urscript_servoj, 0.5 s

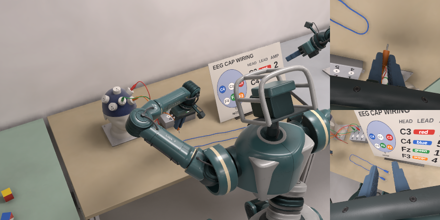R joints 133 87 -83 106 -61 93 11, 371 -369 1124, 53 45 -72, 42 -87 -24, 27. L joints 120 37 -108 113 -79 92 -98, 419 169 915, 14 22 -96, -18 96 20, 11. Torso joints 249. Base. Camera -714 753 2116, 69 -32 -66, -45 -89 -3
servoj([2.3248, 1.5250, -1.4512, 1.8426, -1.0566, 1.6269, 0.1963]) # right
rq_move(192) # right
servoj([2.1023, 0.6411, -1.8832, 1.9808, -1.3805, 1.5999, -1.7164]) # left
rq_move(229) # left
set_torso([0.249])
set_base([0.000, 0.000, 0.0000])

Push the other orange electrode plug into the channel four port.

servoj([2.3261, 1.5233, -1.4502, 1.8401, -1.0556, 1.6285, 0.1968]) # right
servoj([2.0904, 0.3798, -1.9443, 1.8307, -1.6460, 1.5221, -1.4393]) # left
rq_move(255) # left
set_base([0.000, 0.000, 0.0001])
